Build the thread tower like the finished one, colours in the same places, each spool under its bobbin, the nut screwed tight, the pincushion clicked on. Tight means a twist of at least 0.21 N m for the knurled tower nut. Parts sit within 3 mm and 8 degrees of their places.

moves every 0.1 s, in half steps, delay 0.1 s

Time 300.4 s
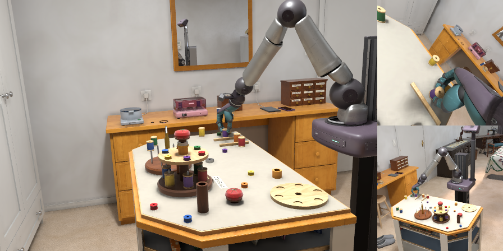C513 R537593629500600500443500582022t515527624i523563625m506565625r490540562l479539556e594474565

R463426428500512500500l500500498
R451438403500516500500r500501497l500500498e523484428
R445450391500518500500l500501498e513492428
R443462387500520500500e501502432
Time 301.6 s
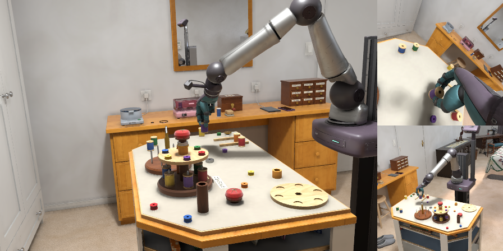C513 R510574578500600500470500595021t515527624i524563625m506565625r490543556l478542551e595475536

R440492381500520500500
R440494383500520500500
R440498385500518500500
R447504399498516500500
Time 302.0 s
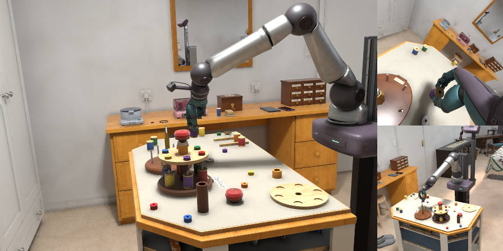C513 R499573558500600500482500598021t515527624i524563625m506565625r490543556l478542551e588484527

R459510419498514500500
R477508452
hold
hold
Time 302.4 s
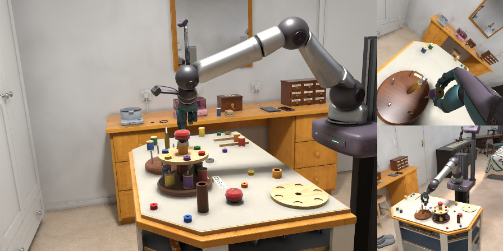C513 R492574542501600500490500600021t515527624i524563625m506565625r490543556l478541551e581493522

hold
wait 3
R500498504
hold
hold
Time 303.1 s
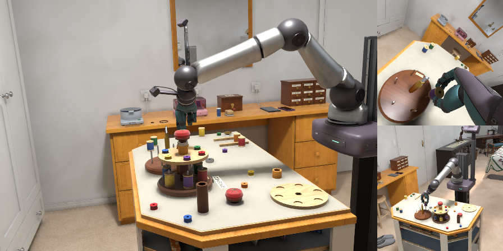C513 R491574542500600500491500600021t515527624i524563625m506565625r490543556l478541551e580494522

hold
R500508504500500498500
R500516504498500494500
R500526504
R500534502
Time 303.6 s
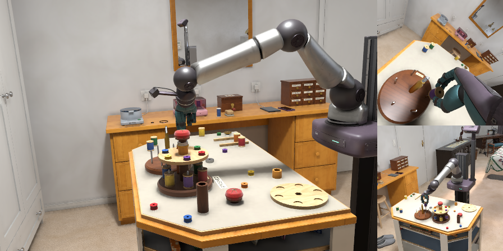C513 R491575542502600500490501600021t515527624i524563625m506565625r490543556l478541551e579495522

R502546502
R502556502
R502556502
R502546502
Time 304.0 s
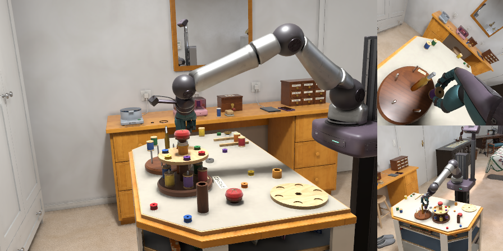C513 R491582542503600499491501600021t515527624i524563625m506565625r490543556l478542551e577498521

R502528502
Rt502513496i499494499
hold
hold
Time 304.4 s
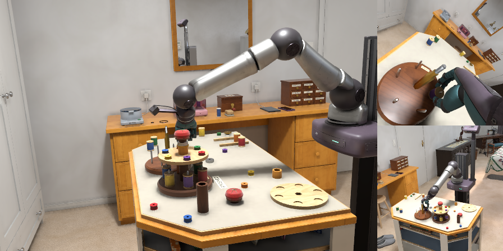C513 R491589542503600499491501600021t515527624i524563625m506565625r490543556l478541551e576501520

Rt501507499i500497499m500496499
Rt499500500i500500499m500499500
Rt499498500i500502500m500502500
Rt500496500i500504500m500504500
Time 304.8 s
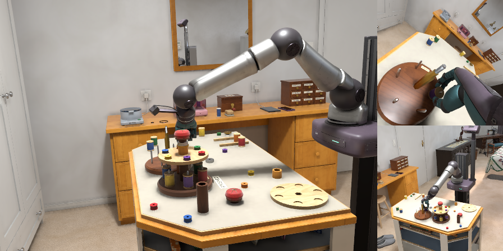C513 R491589542503600499491501600023t516526624i524564625m506565625r490543556l478541551e576501520

Rt500493500i500509500m500509500r500499502l500499501
Rr500497503l501497503
Rt500497500r500499505l501498505
Rm500501500r500499503
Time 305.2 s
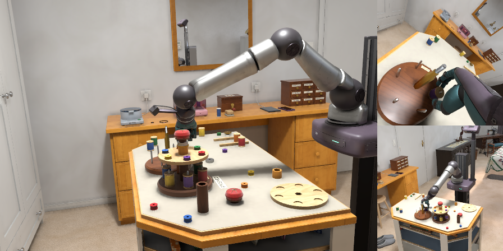C513 R491589542503600499491501600037t515520624i524572625m506573625r490542558l478540552e576501520

R502486504r500501505l500500502
R504464504l500500502
R520454520500492500500t500499500i500502500m500501500
R549462545500480500500r500500502l501500502e550428521
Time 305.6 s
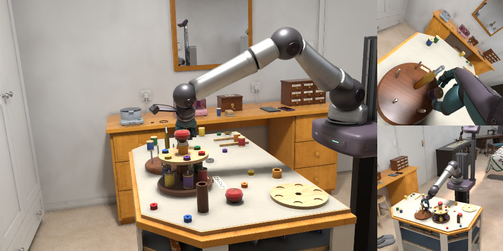C513 R491587542503600499491501600039t515520624i524573625m506574625r490541563l478539556e576500521

R577478567500468502500e568408529
R591488577500462502500r500499501l500500502e578406535
R595496579500460502500r500499501
R593498579500460500500l500500501
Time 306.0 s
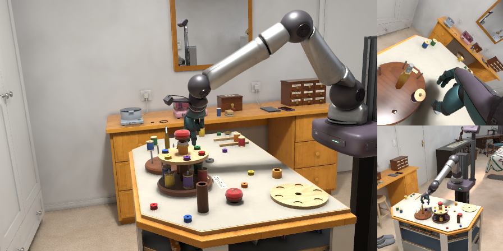C513 R501582551502600499475501597041t515519624i524575625m506575626r490541565l479539559e586486525

R595500579500460500500
R595500579500460500500
R595502581500460502500
R593504581500462502500
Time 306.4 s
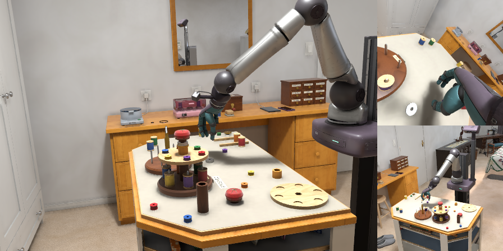C513 R517582565502600500453501588041t515519624i524575625m506575626r490541566l479539559e599474532

R593504581500462502500
R595504579500462500500
R595506579498460500500
R595508577498460500500
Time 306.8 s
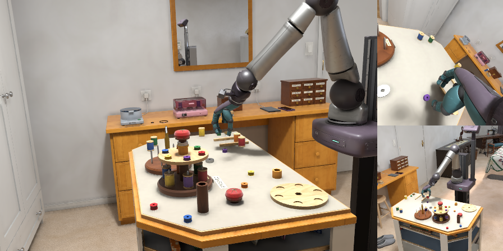C513 R532583578501600501434500575041t515519624i524575625m506575626r490541566l479539559e610467540

R587512573498464502500
R573516561500470502500
R551516543500478500500
R528510522
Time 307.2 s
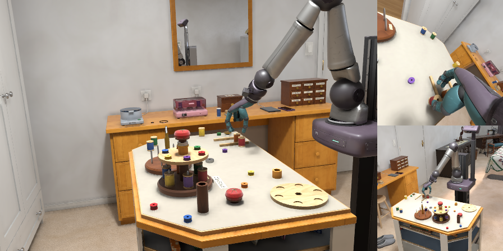C513 R547584591500600500419500559041t515519624i524575625m506575626r490541566l479539559e617463548

hold
hold
hold
hold
hold
